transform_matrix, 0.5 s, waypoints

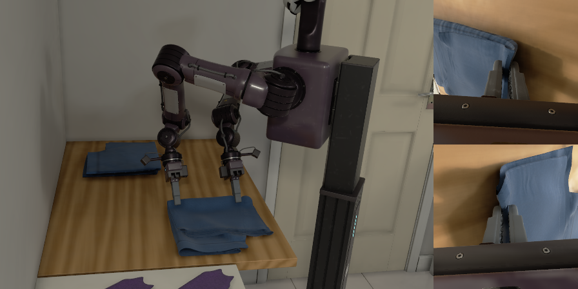R 199 121 34, -39 41 -82, -47 67 57, 8. L 361 237 34, -39 41 -82, 47 -68 -56, 8. Base. Camera -319 1512 813, 37 -85 -37, -91 -42 6
right matrix: -0.788 -0.473 -0.395 0.199 -0.612 0.675 0.412 0.121 0.071 0.566 -0.821 0.034; gripper: 0.008
left matrix: 0.789 0.473 -0.392 0.361 0.610 -0.679 0.409 0.237 -0.072 -0.561 -0.824 0.034; gripper: 0.008
base: 0.000 0.000 0.000

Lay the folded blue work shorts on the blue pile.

right matrix: -0.723 -0.666 -0.184 0.242 -0.685 0.725 0.072 0.119 0.085 0.178 -0.980 0.208; gripper: 0.004
left matrix: 0.723 0.666 -0.184 0.391 0.685 -0.725 0.072 0.256 -0.085 -0.178 -0.980 0.208; gripper: 0.004
